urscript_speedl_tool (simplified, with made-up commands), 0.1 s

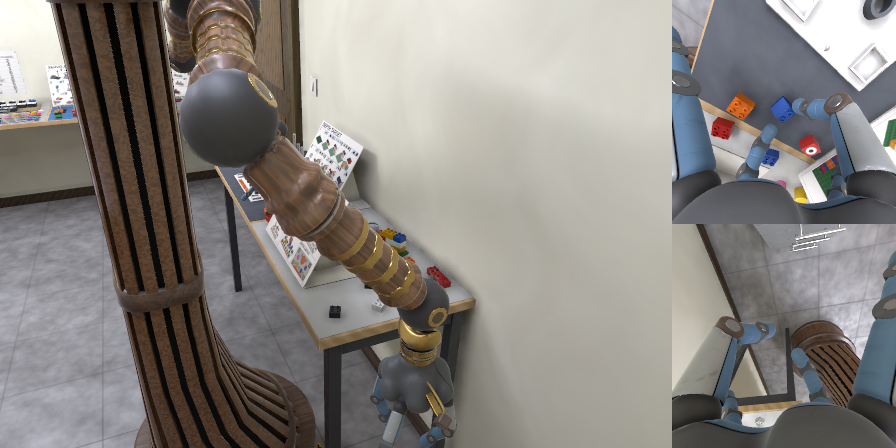R 135 745 637, 0 100 0, -85 0 52, 41, tips 0 -31 179, 146 0 157, 0 30 179, -145 0 159. L -225 821 1848, 0 100 0, -25 0 97, 40, tips 0 30 179, 145 0 158, 0 -30 179, -146 0 157. Base. Camera 864, 0 45 89, 100 0 0

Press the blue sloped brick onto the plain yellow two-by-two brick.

right: speedl(in_tool([0.000, 0.000, 0.000, 0.00, 0.00, 0.00]), a=5)
right: rq_move(201)
right: set_thumb([0.000, 0.000, 0.000])
right: set_index([0.000, 0.000, 0.000])
right: set_middle([0.000, 0.000, 0.000])
right: set_ring([0.000, 0.000, 0.000])
left: speedl(in_tool([-0.006, 0.001, 0.060, 0.00, 0.00, 0.00]), a=5)
left: rq_move(210)
left: set_thumb([0.000, -0.052, -0.001])
left: set_index([0.000, 0.000, 0.000])
left: set_middle([0.000, 0.045, 0.006])
left: set_ring([0.000, 0.000, 0.000])
set_base([0.000, 0.000, 0.00])
